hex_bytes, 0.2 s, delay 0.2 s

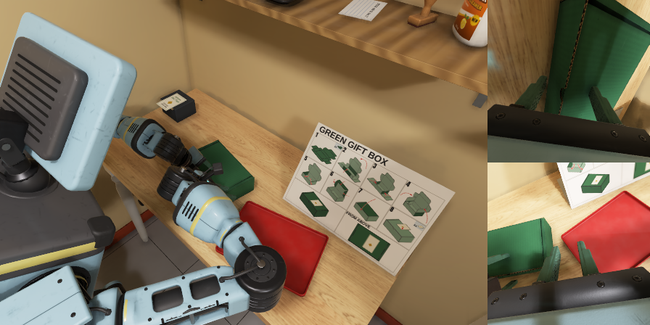R -46 734 572, 58 71 41, 57 0 -82, 30. L -149 838 737, 37 89 27, 73 -46 51, 73. Base. Camera 902, 0 72 69, 100 0 0

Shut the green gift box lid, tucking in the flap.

800800800800800800B9E7FB8136087F980B8068B7800800800
